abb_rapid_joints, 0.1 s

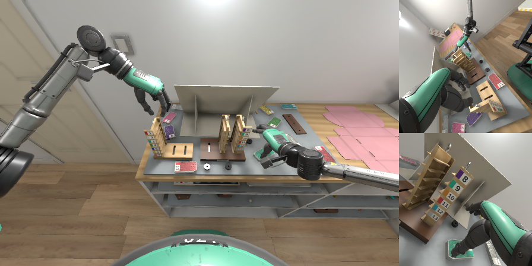R joints 74 83 -108 130 -12 -41 97, 449 -252 94, 42 5 -91, 90 12 42, 96, tips 15 -12 123, 21 106 124, 4 106 125, -13 107 122, -28 104 102. L joints 59 44 -38 99 96 -92 -43, 455 144 258, 1 -1 -100, -1 100 -1, 23, tips 15 -28 125, 24 -66 126, 7 -66 126, -10 -40 66, -22 -39 59. Torso joints 334. Base. Head 0 45. Camera 100 0 540, 68 0 -74, 0 -100 0
T_ROB_R: MoveAbsJ [74.3,82.8,-108.1,129.9,-12.5,-41.4,97.1], vmax, fine, tool0;
T_ROB_R: g_MoveTo 96.0;
T_ROB_R: Set_thumb [15.0,-12.1,123.1];
T_ROB_R: Set_index [21.1,105.9,124.2];
T_ROB_R: Set_middle [4.0,106.2,125.3];
T_ROB_R: Set_ring [-12.5,106.7,121.6];
T_ROB_R: Set_little [-28.1,104.4,102.2];
T_ROB_L: MoveAbsJ [59.1,44.1,-37.7,99.3,96.2,-92.4,-43.4], vmax, fine, tool0;
T_ROB_L: g_MoveTo 22.7;
T_ROB_L: Set_thumb [15.1,-28.2,124.8];
T_ROB_L: Set_index [24.2,-65.7,125.9];
T_ROB_L: Set_middle [6.6,-66.0,125.6];
T_ROB_L: Set_ring [-9.7,-40.0,65.9];
T_ROB_L: Set_little [-21.5,-38.9,59.4];
Set_torso [334.3];
Set_base [0.0,0.0,0.0];
Set_head [0.0,45.0];

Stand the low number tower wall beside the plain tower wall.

T_ROB_R: MoveAbsJ [74.3,82.8,-108.1,129.8,-12.5,-41.3,97.1], vmax, fine, tool0;
T_ROB_R: Set_thumb [14.9,-12.0,123.1];
T_ROB_R: Set_middle [3.9,106.2,125.3];
T_ROB_R: Set_ring [-12.6,106.7,121.6];
T_ROB_L: MoveAbsJ [56.5,46.7,-36.8,99.3,97.0,-92.5,-46.6], vmax, fine, tool0;
T_ROB_L: Set_thumb [14.7,-28.9,124.8];
T_ROB_L: Set_index [24.2,-65.8,125.9];
T_ROB_L: Set_middle [6.6,-66.1,125.6];
T_ROB_L: Set_ring [-9.8,-39.4,65.8];
T_ROB_L: Set_little [-21.4,-38.9,59.4];
Set_base [0.0,-0.1,0.0];
